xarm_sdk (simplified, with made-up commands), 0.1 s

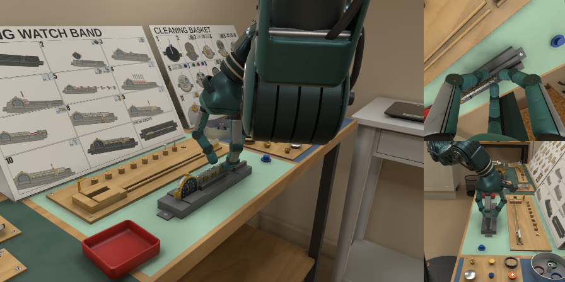R 217 -364 46, 0 0 -100, -100 -7 0, 23, tips 0 -21 153, 17 10 152, -16 9 152. Base. Camera 88 206 295, 25 -90 -35, -96 -28 3
arm.set_servo_cartesian([217.3, -364.0, 45.9, 179.9, -0.2, -86.0])
arm.set_gripper_position(130)
arm.move_thumb(0.0, -20.9, 152.6)
arm.move_index(16.6, 9.6, 152.0)
arm.move_middle(-16.1, 9.3, 152.3)
base.move(0.0, 0.0, 0.0)

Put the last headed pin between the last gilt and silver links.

arm.set_servo_cartesian([218.8, -361.1, 40.1, 179.9, -0.1, -85.8])
arm.set_gripper_position(126)
arm.move_thumb(0.0, -20.2, 152.3)
arm.move_index(16.7, 9.9, 152.0)
arm.move_middle(-16.1, 9.6, 152.3)
